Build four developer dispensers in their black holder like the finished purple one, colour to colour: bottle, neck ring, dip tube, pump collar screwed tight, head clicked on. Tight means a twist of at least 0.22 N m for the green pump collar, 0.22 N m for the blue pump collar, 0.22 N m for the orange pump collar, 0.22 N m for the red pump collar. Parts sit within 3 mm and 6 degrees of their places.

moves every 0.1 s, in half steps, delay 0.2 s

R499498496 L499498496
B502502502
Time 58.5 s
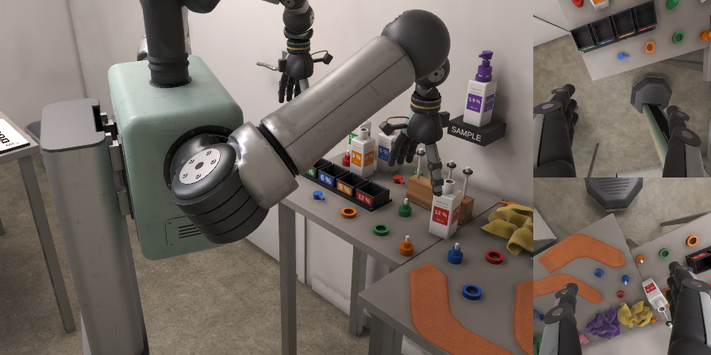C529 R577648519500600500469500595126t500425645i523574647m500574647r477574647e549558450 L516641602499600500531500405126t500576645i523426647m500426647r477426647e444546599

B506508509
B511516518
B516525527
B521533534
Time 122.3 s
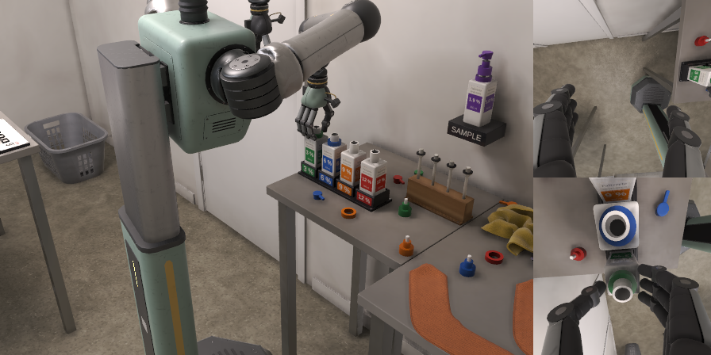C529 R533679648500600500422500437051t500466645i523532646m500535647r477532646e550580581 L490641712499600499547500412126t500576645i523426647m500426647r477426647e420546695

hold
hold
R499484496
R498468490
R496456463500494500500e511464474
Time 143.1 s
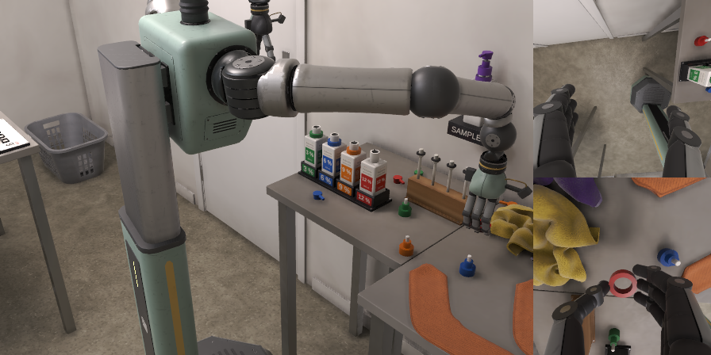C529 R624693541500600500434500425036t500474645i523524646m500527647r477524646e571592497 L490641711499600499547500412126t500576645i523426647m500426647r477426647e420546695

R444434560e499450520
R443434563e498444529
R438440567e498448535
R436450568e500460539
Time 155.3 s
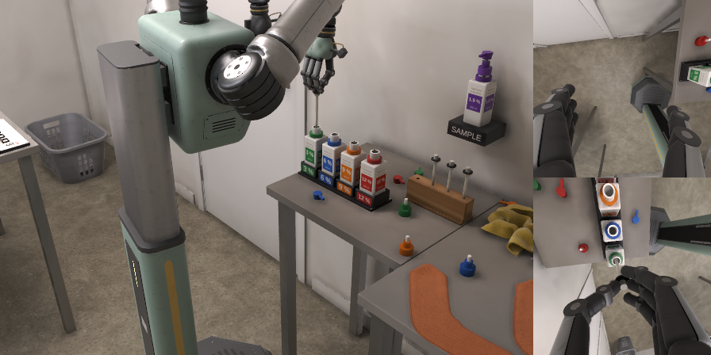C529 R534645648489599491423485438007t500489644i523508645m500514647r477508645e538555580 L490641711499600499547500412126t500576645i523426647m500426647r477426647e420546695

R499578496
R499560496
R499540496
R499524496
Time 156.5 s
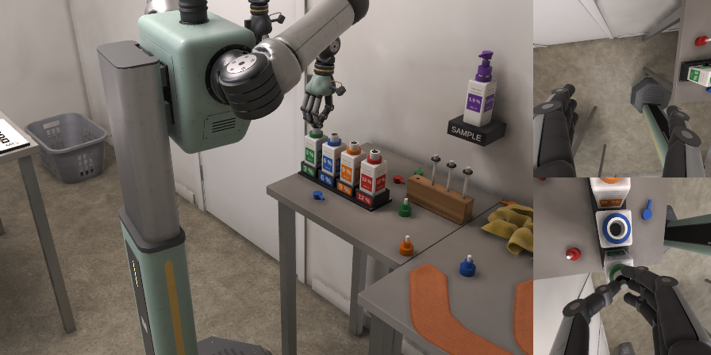C529 R534671648489599491423485438010t500488644i523508645m500516647r477509645e543571584 L490641712499600499547500412126t500576645i523426647m500426647r477426647e420546695

Rt500488501i500509501m500505499r500509501
Rt500489501i500507501m500502499r500507501
Rt500496501i500504501
Rr500502500
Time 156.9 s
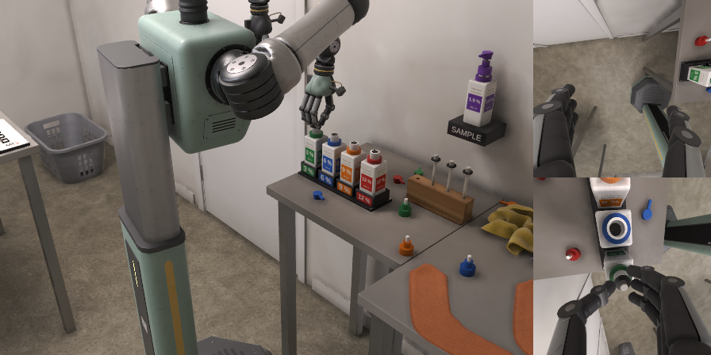C529 R534671648489599491423485438023t500480644i523517646m500521647r477517646e543571584 L490641712499600499547500412126t500576645i523426647m500426647r477426647e420546695

Rt500502500i500502500
Ri500501500
Rt500501500
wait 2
R500484496
R507474491
R533476470
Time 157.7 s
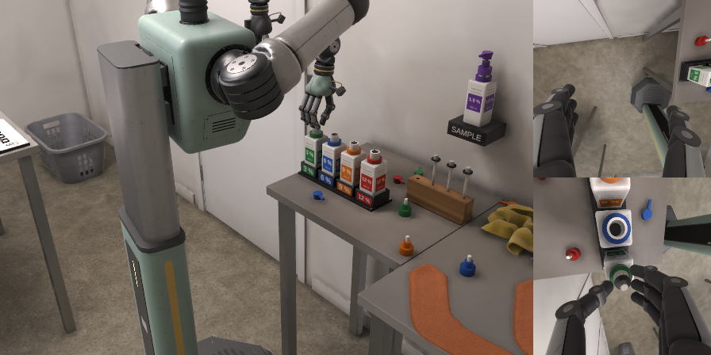C529 R534671648489599491423485438025t500478645i523520646m500520646r477520646e543571584 L490641712499600499547500412126t500576645i523426647m500426647r477426647e420546695

R560486449
R577492438
R581496432e537486447
R581498432e532486449
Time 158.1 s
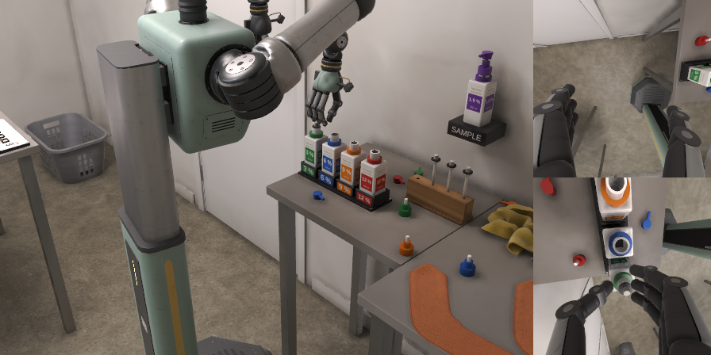C529 R540667643489599491423485438025t500478645i523520646m500520646r477520646e548567578 L490641712500600499547500412126t500576645i523426647m500426647r477426647e420546695

R581500432502500499500
R582498434
R581498432499500498500
R581498432
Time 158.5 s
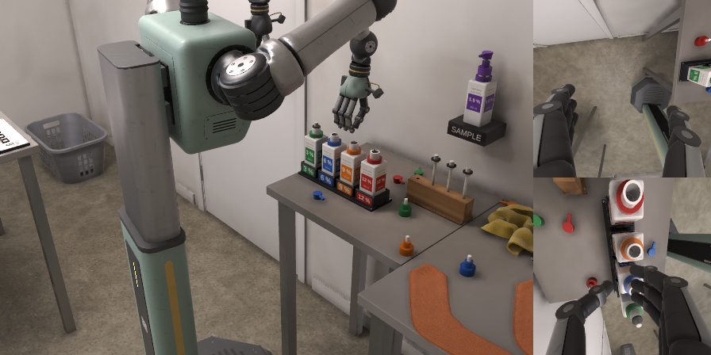C529 R559667629489599492423486438025t500478645i523520646m500520646r477520646e556564565 L490641711499600499547500412126t500576645i523426647m500426647r477426647e420546695

R580500435
R584498433e524514456
R582498434501500497500e527522458
R582500434e523522459
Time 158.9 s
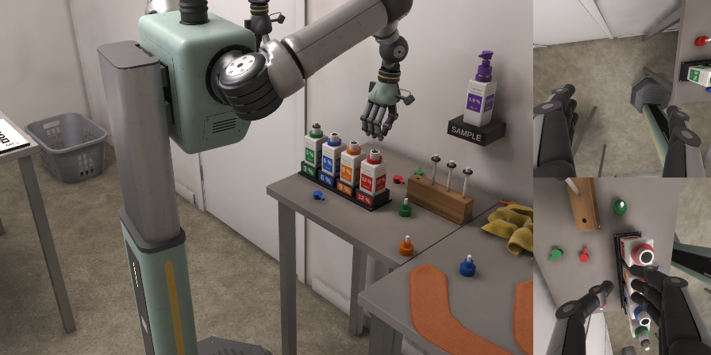C529 R577667614489599491423486438025t500478645i523520646m500520646r477520646e561563554 L490641711499600499547500412126t500576645i523426647m500426647r477426647e420546695

R581500432
R581498432
R582498434
R584498433501500497500e512524487
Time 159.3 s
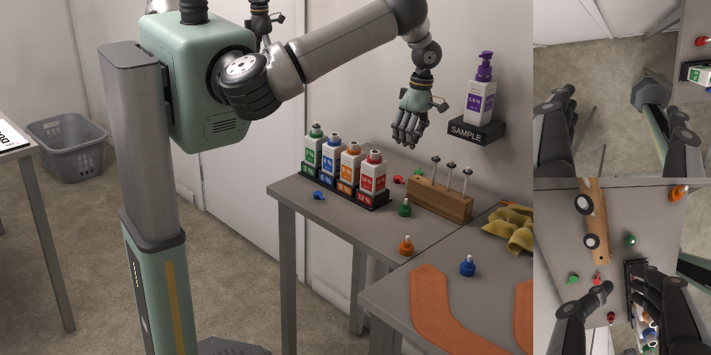C529 R596667600490599492423487438025t500478645i523520646m500520646r477520646e566567545 L490641711499600499547500412126t500576645i523426647m500426647r477426647e420546695

R583500432
R577500434
R568498442
R548500458
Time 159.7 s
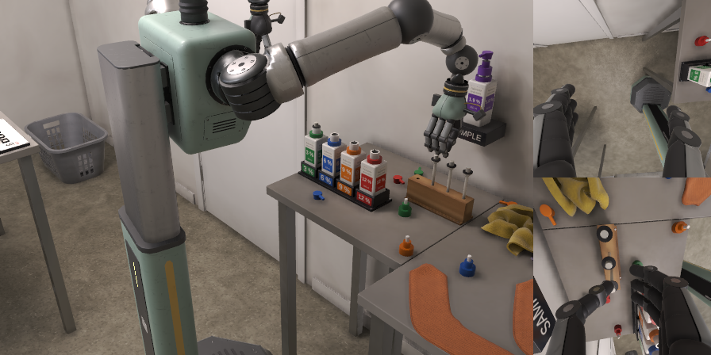C529 R614667586490599493423488438025t500478645i523520646m500520646r477520646e569571541 L490641712499600499547500412126t500576645i523426647m500426647r477426647e420546695

R529498474
R513498489
hold
hold
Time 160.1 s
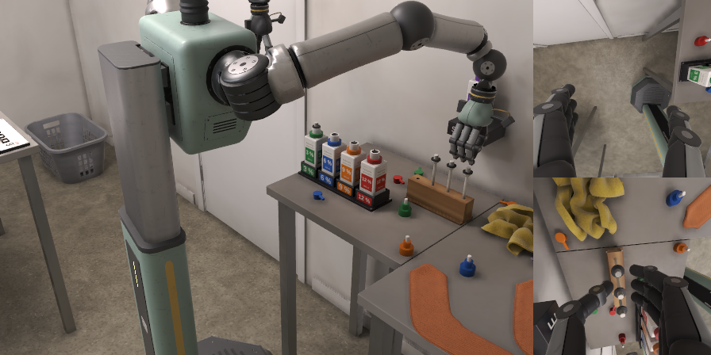C529 R626667576490599493423488438025t500478645i523520646m500520646r477520646e569574542 L490641711499600499547500412126t500576645i523426647m500426647r477426647e420546695

hold
hold
hold
R496500495
hold
